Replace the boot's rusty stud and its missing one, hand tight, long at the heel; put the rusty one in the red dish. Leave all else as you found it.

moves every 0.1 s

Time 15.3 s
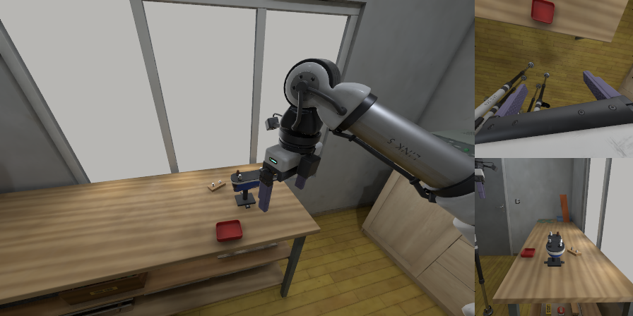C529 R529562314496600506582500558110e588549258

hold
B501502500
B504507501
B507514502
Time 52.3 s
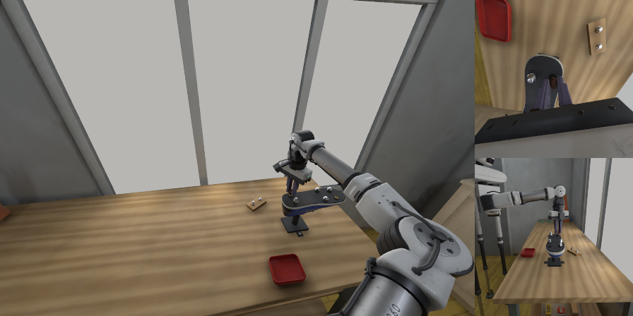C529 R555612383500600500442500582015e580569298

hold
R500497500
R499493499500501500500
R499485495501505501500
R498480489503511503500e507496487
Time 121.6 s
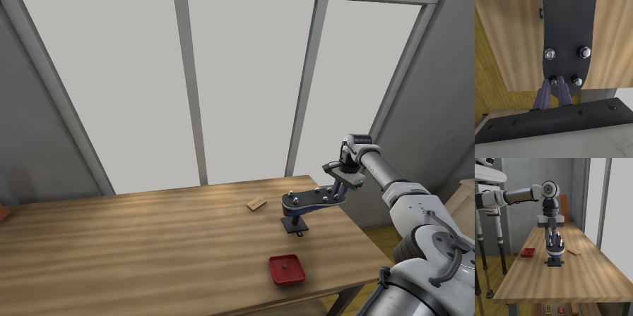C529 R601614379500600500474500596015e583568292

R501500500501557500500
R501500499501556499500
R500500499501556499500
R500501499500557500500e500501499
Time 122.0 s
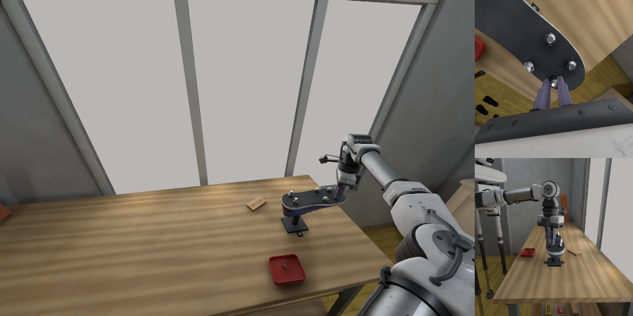C529 R601614379500600500551500586015e583567292

R500501499500557500500
R501501499500556500500
R500501499500556499500
R500501499500557499500
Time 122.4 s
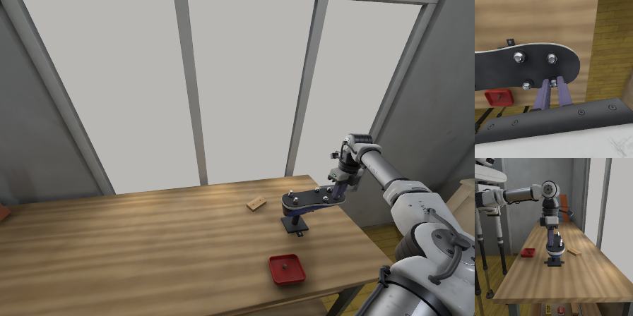C529 R601614379500600500597500523015e583567292

R500501499500557499500
R500501499501557500500
R500501499501556500500
R500501499500556500500
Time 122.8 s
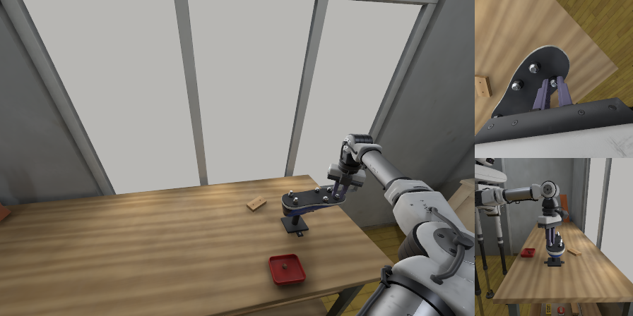C529 R601614379500600501589500454015e583566291

R500501499500557500500
R500501499500557500500
R500501499500556500500
R500501499500556500500
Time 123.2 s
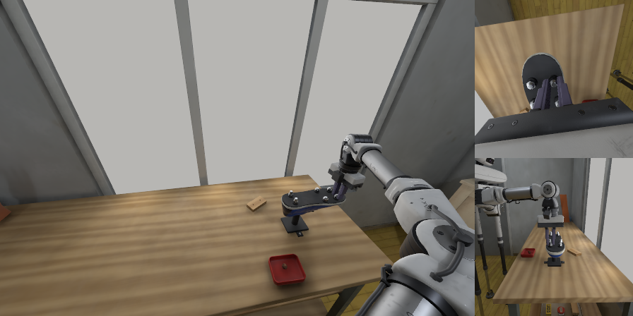C529 R601614379500600501528501404015e583564291

R500501499500557500500e500499500
R500501499500557500500
R500501499500557500500
R500501499500556500500
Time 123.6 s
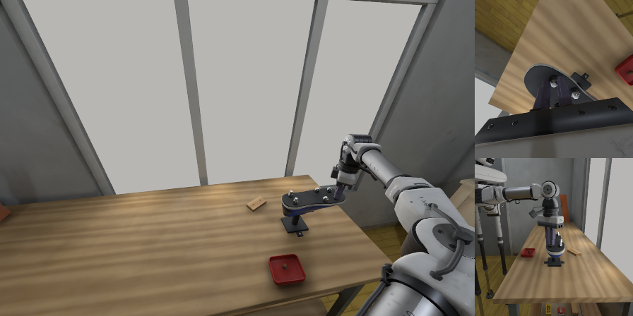C529 R601614379500600501442501419015e582563291

R500501499500556500514
R500501499500543500510
R500501500500521500500
hold
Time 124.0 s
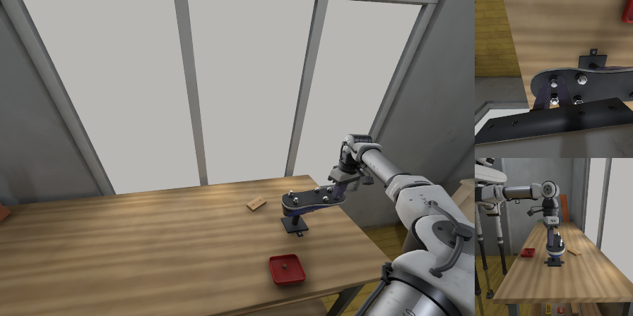C529 R601614379500600500407500464015e582562291

hold
R500500500500500500500
hold
R500500500500486500500
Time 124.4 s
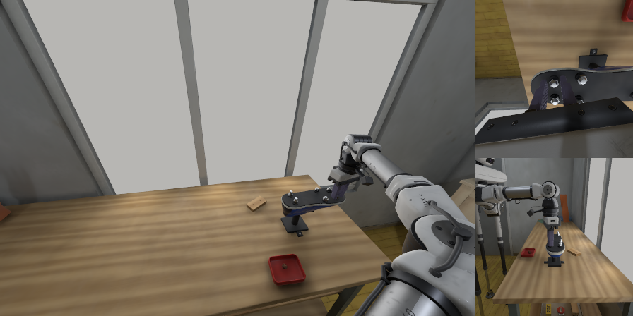C529 R601614379500600500406500465025e582562291

R500500500499464500500
R500500500499449500500
R500500500500444500500
R500500500500443500500
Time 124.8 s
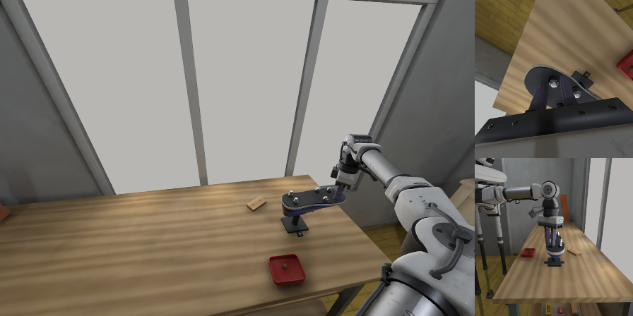C529 R601614379500600500453501412025e582563291

R500500500499443500500
R499500500499444500500
R500500500500444500500
R500500500500443500500
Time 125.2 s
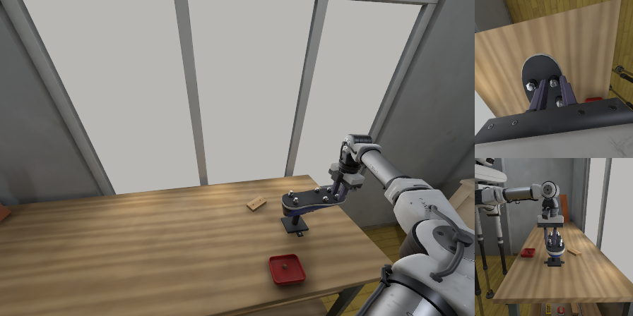C529 R601614379500600500531500405025e583564291

R500500500499443500500
R500500500499444500500
R500500500499444500500
R500500500500443500500
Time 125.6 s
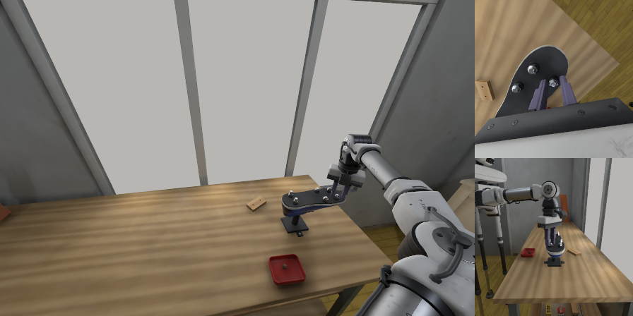C529 R601614379501600500590499457025e583566292

R500500500500443500500
R500500500500444500500
R500500500499444500500
R500500500499443500500
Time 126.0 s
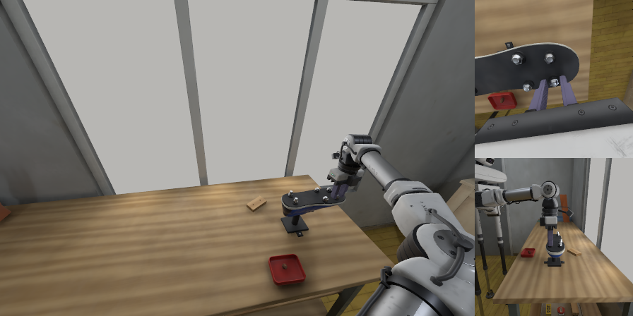C529 R601614379501600500594499535025e583567291

R500501500499443500500
R500501500499444500500
R500500500499444500500
R500499500499443501500
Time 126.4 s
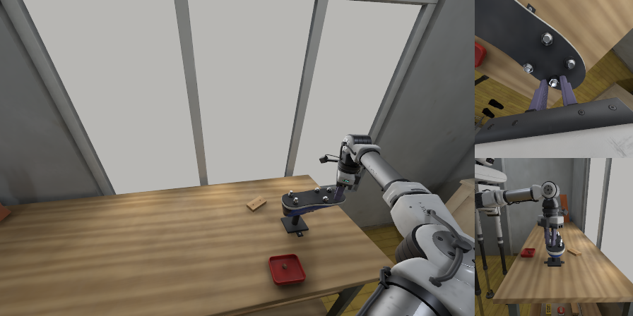C529 R601615379501600500539500592025e583568292

R500500500500443501500
R500500500500444500500
R500500500500444500500
R500500500499443500500
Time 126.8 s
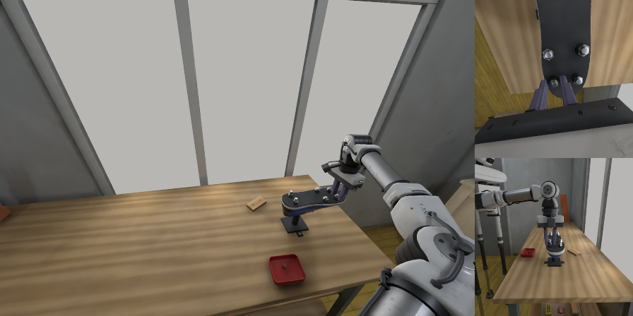C529 R601614379500600500461500592025e584569292

R500500500499444500500
R500500501499458500500
R500500500500479500500
hold
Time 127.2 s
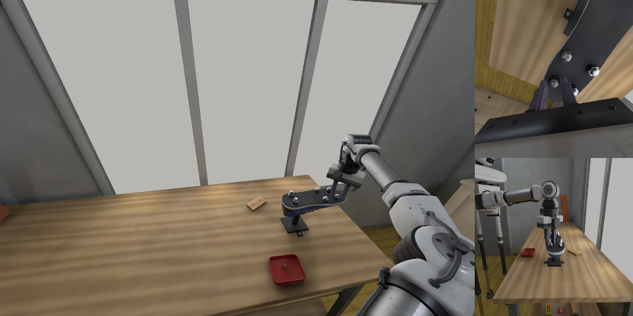C529 R601615379500600500422500563025e583569292

hold
R500500500500500500475
hold
hold
hold
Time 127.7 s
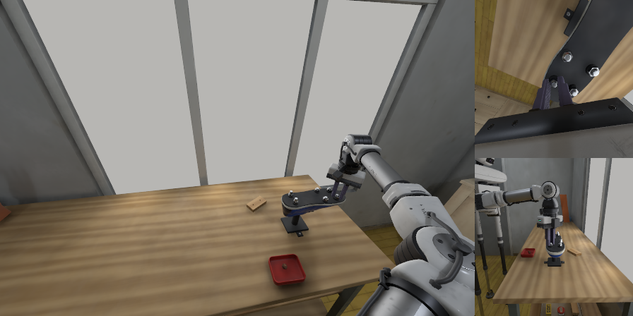C529 R601615379500600500422500563015e584569292

R500500500500501500500
R500500500500514500500
R500500500500536500500
R501500500500551500500
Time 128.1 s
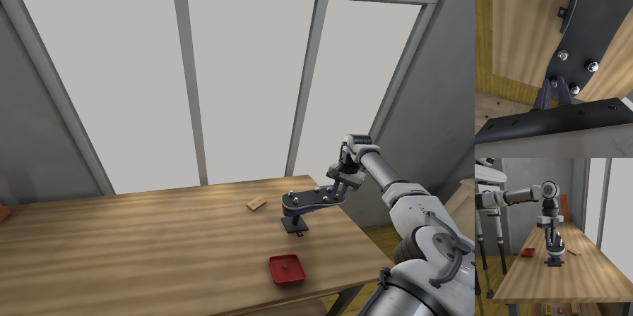C529 R601615379500600500438500579015e583569292

R501500500501556500500
R501500500501556499500
R501500500500557499500
R501500499500557500500
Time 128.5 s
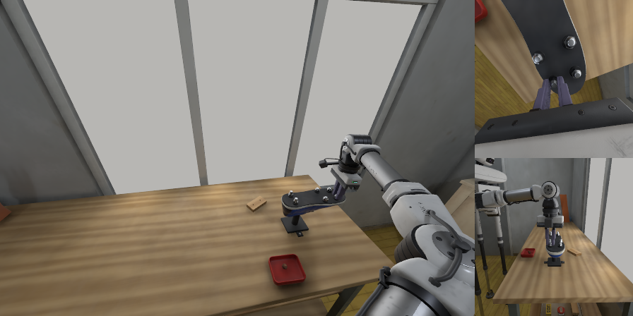C529 R601615379500600500503500600015e583568292

R501500499501557500500e502503499
R501500499501556499500
R501500499500556499500
R501500499500557500500
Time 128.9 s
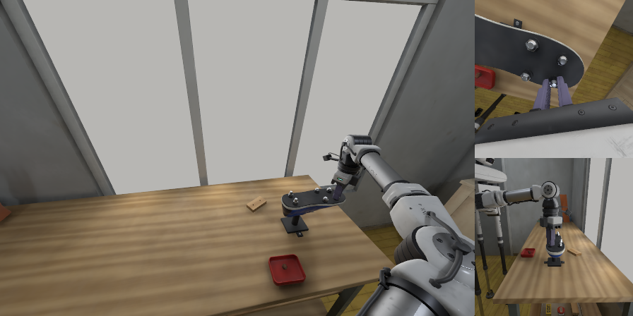C529 R601615379500600500581500559015e583569292

R501500499500557500500
R500500499500557499500
R500500499500556499500
R500500499500556500500
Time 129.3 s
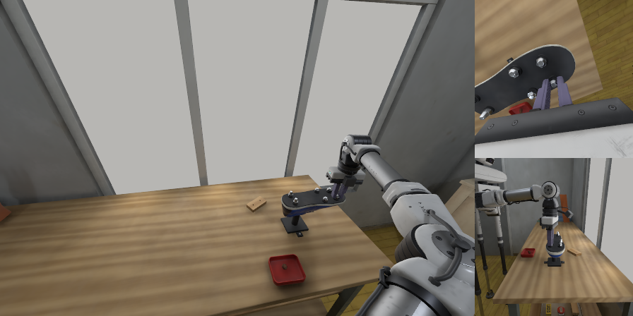C529 R601615379500600500598500483015e583568292

R500500499500557500500
R500500499500557499500
R500500499500556499500
R500501499500556500500
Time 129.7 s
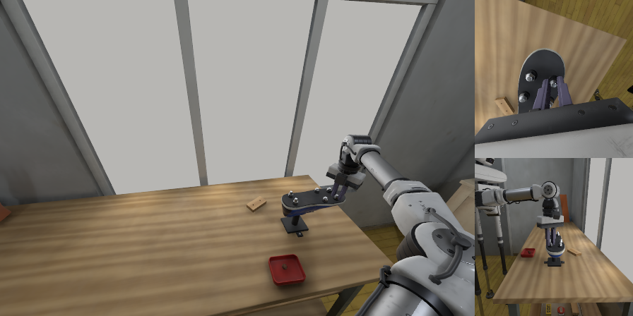C529 R601615379500600500556500417015e583566292

R500501499500557500500
R500501499500557500500
R500501499500556500500
R500501499500556500500
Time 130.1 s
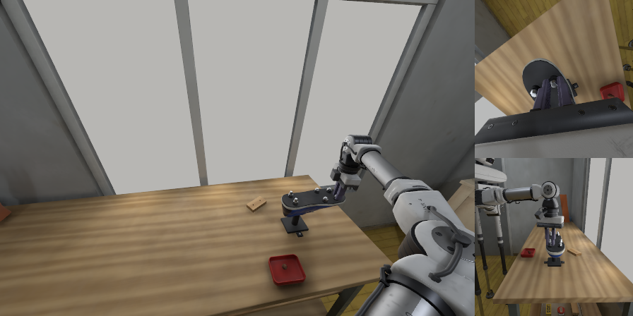C529 R601615379500600500488500401015e583565292

R500501499500557499500
R500501499500557499500
R500501500500556500514
R500501500500542500510
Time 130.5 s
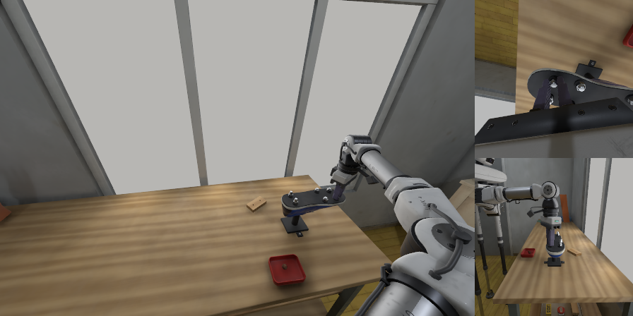C529 R601615379500600500415500448015e582563291

R500501500500521500500
hold
R500500500
R500499500500486500500
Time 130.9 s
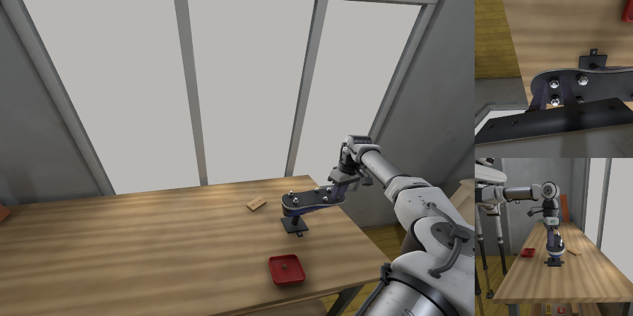C529 R601615379500600500407500464025e582563291

R500499500500464500500
R500500500500449500500
R500500500500444500500
R500500500499444500500
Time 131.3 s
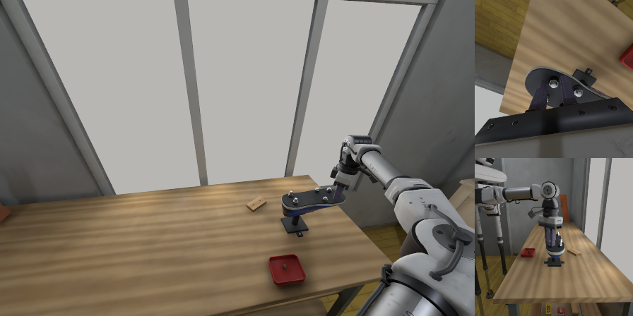C529 R601615379500600500437500423025e583564291

R500500500499443500500
R500500500500443500500
R500501500500443500500
R500500500500444500500
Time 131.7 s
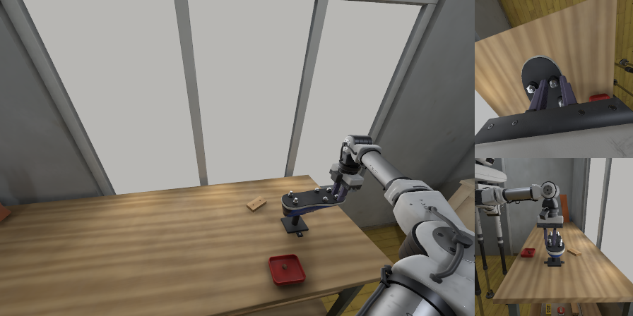C529 R601615379500600500512500401025e583565291

R499500501499444500500
R500500500499444500500
R500500500500443500500
R501500500500443500500
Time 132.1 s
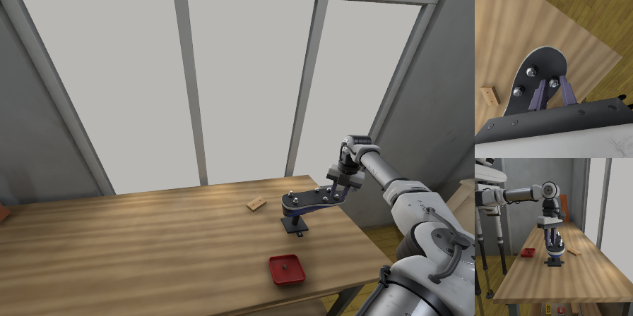C529 R601615379500600500580499440025e583567292

R500500500500443500500
R500500500499444500500
R500500500499444500500
R500500500499444500500
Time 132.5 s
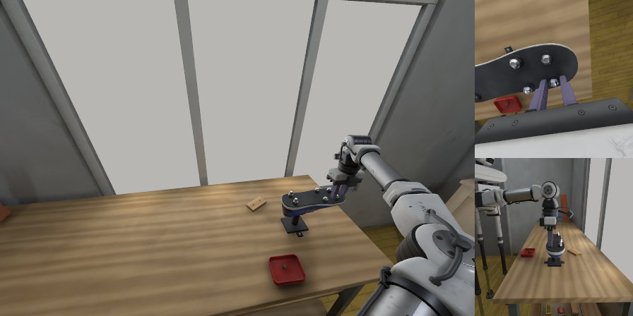C529 R601615379501600500597499526025e583567292

R500500500500443500500
R500500500500443501500
R500500500499443500500
R500500500499444500500
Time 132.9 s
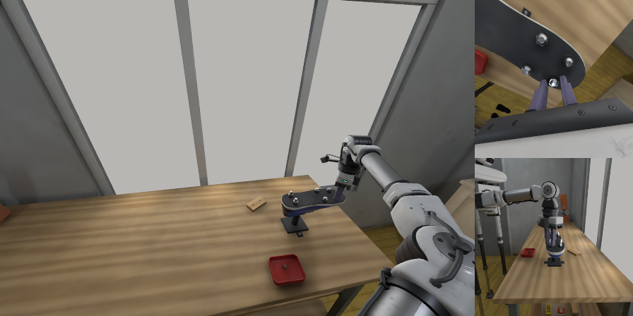C529 R601615379500600500557500582025e583568292

R499500500499444500500
R500500500499444500500
R500500500500443500500
R500500500500443500500
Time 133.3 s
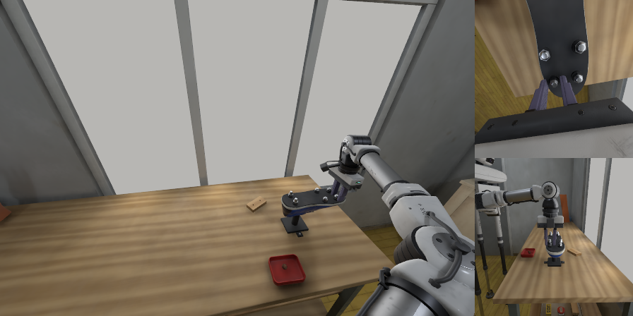C529 R601615379501600500480500598025e584569292

R500500500499444500500
R500500500499458500500
R500500500500479500500
R500500500
